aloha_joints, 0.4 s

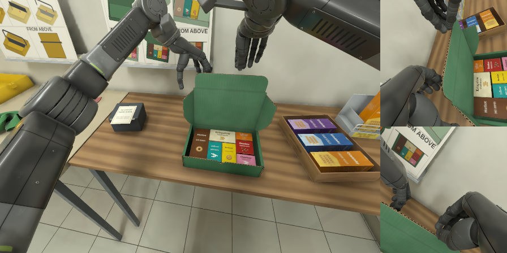R joints 118 17 -79 80 64 -87 60, 623 -32 296, 17 0 -99, 99 0 17, 0, tips 14 42 124, 21 51 125, 4 51 125, -12 51 122, -28 53 109. L joints 104 20 -62 50 97 -88 -23, 634 100 226, -14 -5 -99, -51 86 3, 71, tips 15 -4 125, 21 -90 126, 4 -90 125, -13 -90 121, -27 -88 109. Torso joints 187. Base. Head 11 34. Camera 161 17 476, 72 15 -68, 18 -98 -3
[1.814, 0.348, -1.078, 0.881, 1.699, -1.535, -0.410, 0.73, 0.015, -0.004, 0.125, 0.021, -0.090, 0.126, 0.004, -0.090, 0.125, -0.013, -0.090, 0.121, -0.027, -0.088, 0.109, 2.067, 0.298, -1.384, 1.389, 1.112, -1.523, 1.054, 0.00, 0.014, 0.042, 0.124, 0.021, 0.051, 0.125, 0.004, 0.051, 0.125, -0.012, 0.051, 0.122, -0.028, 0.053, 0.109, 0.187, 0.000, 0.000, 0.000, 0.187, 0.586]

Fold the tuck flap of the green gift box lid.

[1.814, 0.350, -1.078, 0.884, 1.699, -1.535, -0.408, 0.73, 0.015, -0.005, 0.125, 0.021, -0.089, 0.126, 0.004, -0.089, 0.125, -0.013, -0.090, 0.121, -0.027, -0.092, 0.108, 2.042, 0.342, -1.419, 1.521, 1.041, -1.504, 1.157, 0.00, 0.015, 0.044, 0.123, 0.021, 0.049, 0.125, 0.004, 0.050, 0.124, -0.012, 0.052, 0.122, -0.028, 0.054, 0.109, 0.187, 0.000, 0.000, 0.000, 0.186, 0.586]
